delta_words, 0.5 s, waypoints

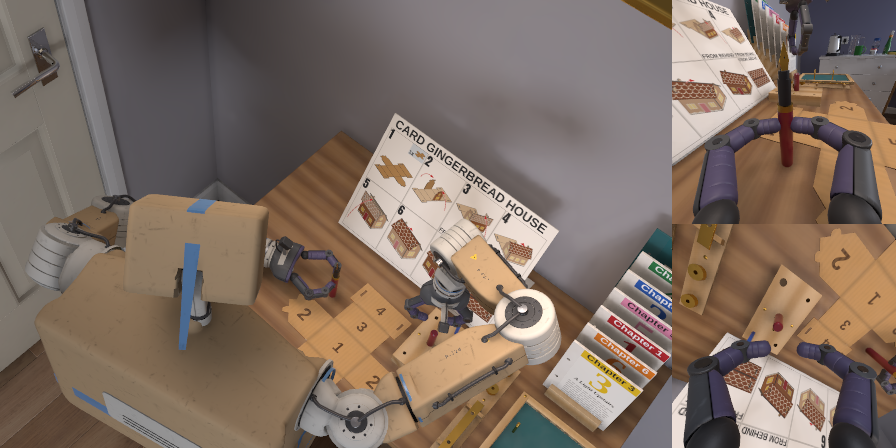R 310 1505 761, -1 100 0, -98 -1 17, 27, tips 0 -22 130, 0 21 130. L 123 1563 875, 93 3 -37, -37 0 -93, 8, tips 0 14 129, 0 -11 130. Base. Camera 1628, 6 84 55, 100 -8 0

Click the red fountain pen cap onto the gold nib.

R right 8 down 69 near 4 cw 1 open 1t500500500i500500500 L down 1 tipaway 0 close 8t500488494i500522483 B500500500
